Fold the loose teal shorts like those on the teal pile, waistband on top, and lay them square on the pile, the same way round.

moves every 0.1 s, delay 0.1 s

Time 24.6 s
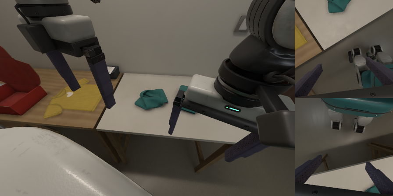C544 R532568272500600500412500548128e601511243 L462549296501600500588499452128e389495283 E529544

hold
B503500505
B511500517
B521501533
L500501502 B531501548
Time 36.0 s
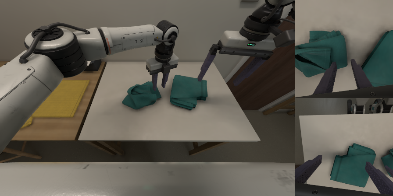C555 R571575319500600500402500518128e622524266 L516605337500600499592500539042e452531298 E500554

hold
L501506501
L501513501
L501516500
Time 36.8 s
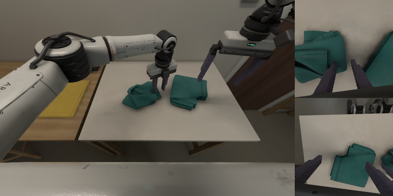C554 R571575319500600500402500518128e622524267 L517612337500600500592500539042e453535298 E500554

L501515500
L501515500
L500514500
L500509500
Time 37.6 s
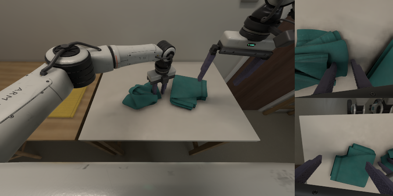C554 R571575319500600500402500518128e622524267 L517620338499600501592500539042e455539297 E500554

L500505500500500499494
hold
hold
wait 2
L501505500
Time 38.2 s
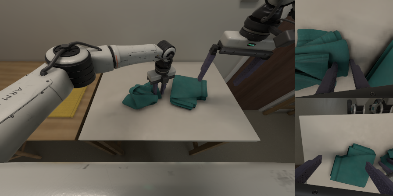C554 R571575319500600500402500518128e622524267 L517620338499600501592501539036e455539297 E500554

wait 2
L501505500500500499492
hold
L501505500499500498494
hold
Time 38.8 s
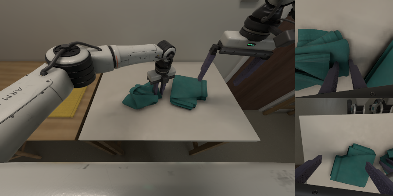C554 R571575319500600500402500518128e622524267 L517620338499600501592501539023e455539297 E500554

L501505500500500499493
hold
L502505500500500499494
hold
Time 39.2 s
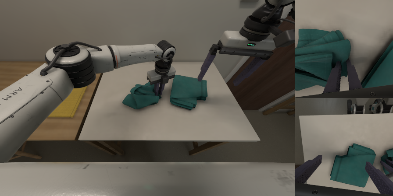C554 R571575319500600500402500518128e622524267 L517620338499600501592501540011e455539297 E500554

L502505500500500498496
hold
hold
hold
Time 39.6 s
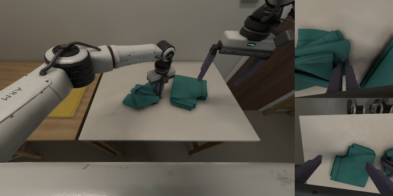C554 R571575319500600500402500518128e622524267 L517620338500600501592500540008e455539297 E500554

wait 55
R497500505 L501492499499501499500
R493500509 L501479500
R491501510 L500471501499502499495
R491500509500500501496 L498469500500503500500
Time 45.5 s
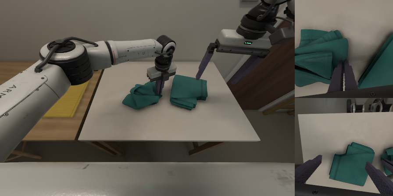C555 R569575321500600500402500518128e621523268 L517614337500600500592500539005e454537297 E500554

R491500509 L496469501500505500500
R490500508501500500494 L493470503500507500500
R489501508 L489470505499508500500
R490501508500500500500 L487471506499508500500
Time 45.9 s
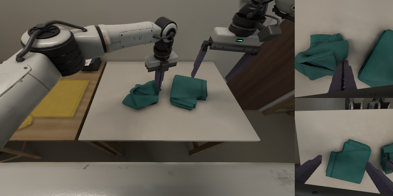C555 R565575325500600500402500517124e617523272 L515601338501600500595499531002e451530298 E500554

R490501507 L485475506500508500500
R490501507500500500496 L484479506500509500500
R489501507 L481481506500510500500
R489501507 L479483504500510500500
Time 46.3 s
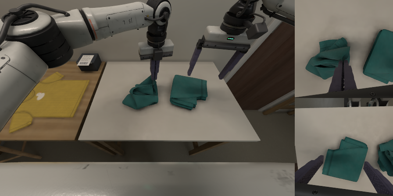C554 R561575328500600500402500517118e614523276 L508590341501600500598499518002e446525298 E500554

R490501507 L476484503500510500500
R490500506500500500496 L473485502500510500500
R490500506 L470487501500511500500
R489501507 L469488500500511501500
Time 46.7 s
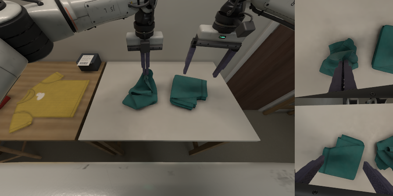C554 R556575331500600500402500518114e610523280 L497583342501600500600499503002e437521298 E500554

R489501507 L468490500500510501500
R489501506500500500496 L469492500500510500500
R489501506 L469495500499510500500
R489501506 L470497499499509500500
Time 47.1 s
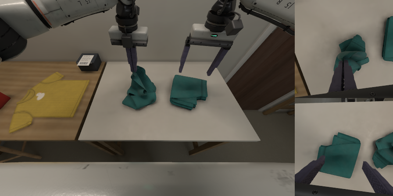C554 R552576334500600499402500518110e605522283 L483579342501600500599499487002e425519296 E500554

R489501507 L470499499500509500500e476497493
R488501506501500500496 L470500499500508501500
R488501506 L470500499500508501500
R489501506 L470501498500508500500
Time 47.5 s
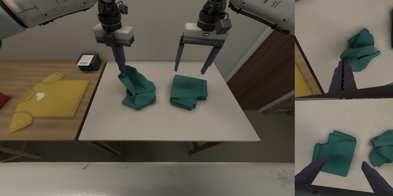C554 R547576337500600500402500518106e601522286 L470579342501600500597499474002e414519293 E500554

R489502506 L470501498500508500500
R488502506500500500496 L470500498499508500500
R488501506 L470500497499508501500
R488501506 L469500497500508501500
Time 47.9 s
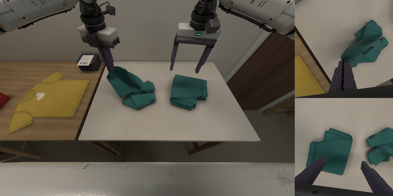C554 R542577340500600500402500518102e596522289 L457579341501600499593499463002e405520289 E500554

R488501505 L469500497500508500500
R488502505 L471500497500507500500
R493501503 L482500498
R498500501500500501497
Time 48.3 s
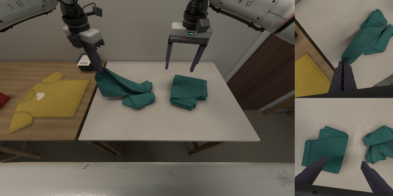C554 R537577342500600500402500518102e591522291 L444579340500600499588499453002e396521284 E500554

hold
R500500500500500500500 L501500500500501500500
hold
hold
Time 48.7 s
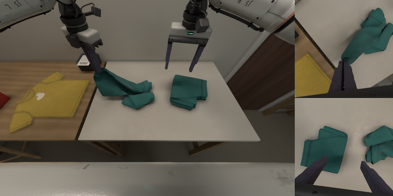C554 R536577342500600500402500518099e591522291 L444579340500600499588499452002e395521284 E500554

hold
hold
hold
hold
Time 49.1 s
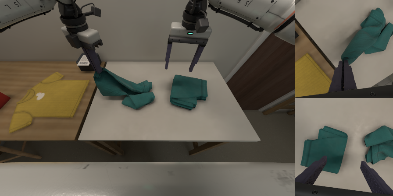C554 R536577342500600500402500518099e591522291 L444579340500600499588499452002e395521284 E500554

hold
hold
hold
hold
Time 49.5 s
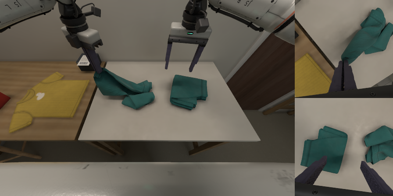C554 R536577342500600500402500518099e591522291 L444579340500600499588499452002e395521284 E500554

hold
hold
hold
R499500497497504503500 L502491499
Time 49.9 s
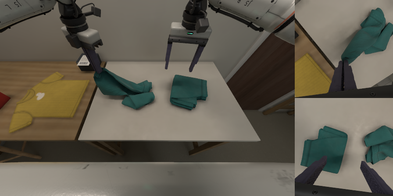C554 R536577342500600500402500518099e591522291 L444579340500600499588499452002e395521284 E500554

R498499495494509507497 L505482498500499500500
R499498494494511508500 L507477497
R498498493494511508500 L507478497500499500500
R497498493493511508500 L507478497
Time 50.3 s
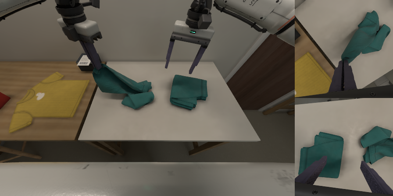C555 R536577340490599493405492530099e592524291 L446571339500600499588499453002e396518284 E500554

R497498494493511508500 L506479497500499500500
R498498494493511508496 L507479498
R498498494493511508494 L507479497500499500500
R497498495493511508500e509503495 L507479497e506486500
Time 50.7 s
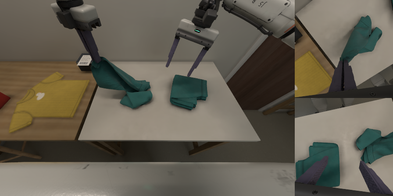C554 R535576337476596486413485547090e596526289 L449562338501600500589499455002e399514285 E500554

R497498495493511508500 L507479497500499500500
R497497495494511507500 L508479496
R498498494494510507496 L508480497501499500500
R497497494493510508500 L507479497
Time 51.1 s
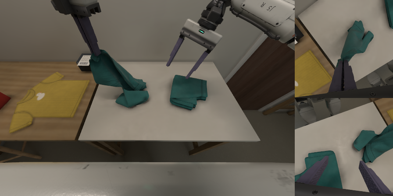C555 R533575335463591482424481562086e600529287 L452553336500600500590500456002e402509285 E500554

R498497495493511508500 L508480496500499500500e509486499
R498497496493511508500 L508480496e510484499
R498497495493511508496 L508479496500499500500e509483497
R497497495493511508500 L508479497500499500500e509484497
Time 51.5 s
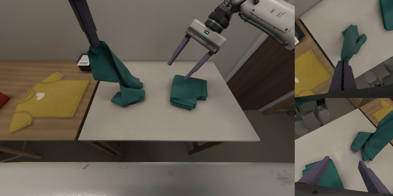C555 R532573332447583480440480577082e606533283 L456543334500600500591500458002e406502284 E500554

R497496495494511508500 L508480496500499500500e510484497
R498497496494511508500 L508480495500498500500e510485497
R498497496493510508496 L508480495e509485495
R498497496493510508500 L508480495500499500500e510485496
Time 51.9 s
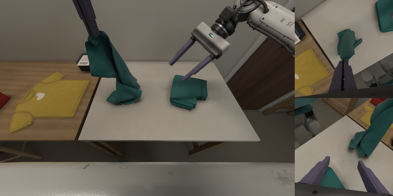C554 R531572331436575482454481587078e611535280 L459535333500600500592500460002e409497283 E500554

R497496496493511508500 L508480494500498500500e510485495
R498496496493511508500 L508480493e510487495
R498497496494511508496 L508480493500499500500e510488496
R498497497494511508500 L508480493500499500500e510486495
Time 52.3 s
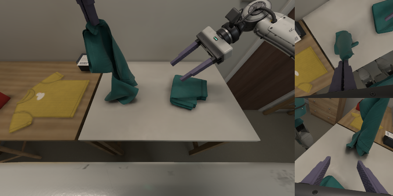C554 R530570329425565486470486595074e616538274 L463527330500600500592500462002e414490281 E500554

R498496497493511508500 L508480493500498500500e511484492
R499496497493511508500 L508481492500498500500e511486493
R499497497493511508496 L508481492500498500500e511489495
R499497497493510508500 L509480492e512490495
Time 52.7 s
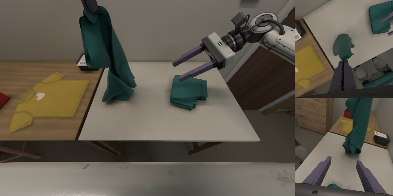C554 R530569328416554494488493599070e621541268 L466519327500600500593500464002e418484278 E500554

R499497497494510507500 L509481493500499500500e513488492
R499497498497506504500 L505489495
R500498499499502502500 L501496498
hold
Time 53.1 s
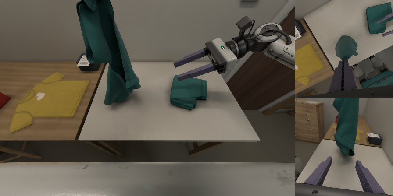C554 R529568327412547500500500600070e625543262 L469512324500600500594500466002e423480276 E500554

hold
R500500500
hold
hold
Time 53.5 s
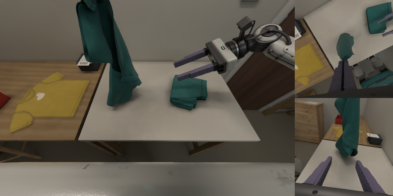C554 R529568327411546500500500600070e625543261 L469512324500600500594500466002e423480276 E500554

hold
hold
hold
hold
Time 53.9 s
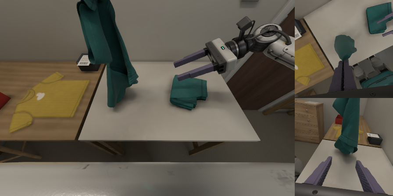C554 R529568327412547500500500600070e625543261 L469512324500600500594500466002e423480276 E500554

hold
hold
hold
hold
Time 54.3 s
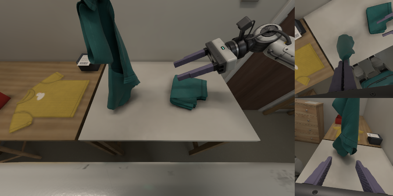C554 R529568327412547500500500600070e625543261 L469512324500600500594500466002e423480276 E500554

hold
hold
hold
hold
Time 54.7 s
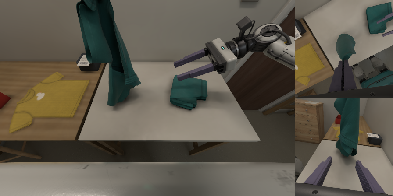C555 R529568327412547500500500600070e625543261 L469512324500600500594500466002e423480276 E500554

hold
hold
hold
hold
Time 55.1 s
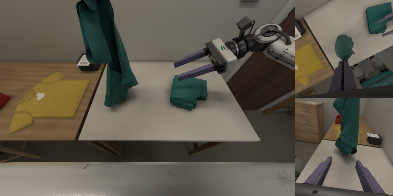C555 R529568327412547500500500600070e625543261 L469512324500600500594500466002e423480276 E500554

hold
hold
hold
hold
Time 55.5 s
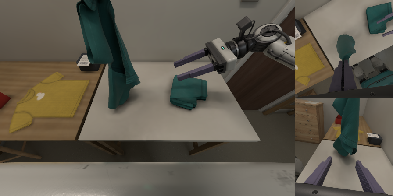C555 R529568327412547500500500600070e625543261 L469512324500600500594500466002e423480276 E500554

hold
hold
hold
hold
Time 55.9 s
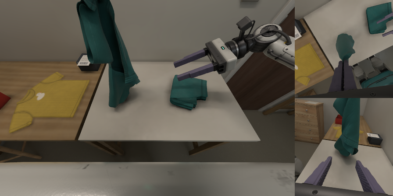C555 R529568327412547500500500600070e625543261 L469512324500600500594500466002e423480276 E500554

hold
hold
hold
hold
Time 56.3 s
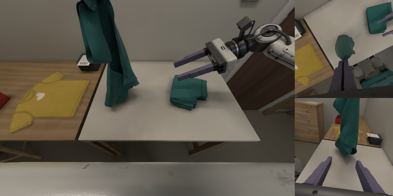C555 R529568327412547500500500600070e625543261 L469512324500600500594500466002e423480276 E500554

hold
hold
hold
hold
